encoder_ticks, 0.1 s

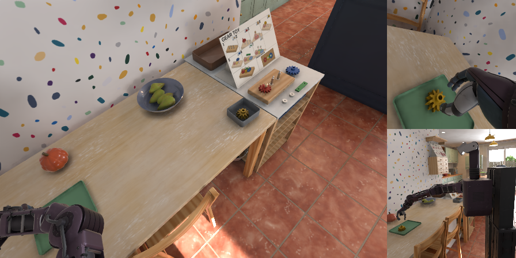R joints 79 42 -92 67 63 -47 40, 653 -260 117, 0 0 -100, 100 -6 0, 37, tips 13 14 105, 20 64 106, 5 64 105, -9 34 56, -18 33 50. Torso joints 629. Base. Camera -8 -418 809, 32 -50 -81, -91 -41 -11
2945,2531,1005,2813,2764,1510,2499,37,13,14,105,20,64,106,5,64,105,-9,34,56,-18,33,50,629,0,0,2048

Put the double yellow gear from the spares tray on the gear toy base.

2902,2476,1017,2669,2813,1581,2394,37,13,14,105,20,64,106,5,64,105,-9,34,56,-18,33,50,629,0,0,2048
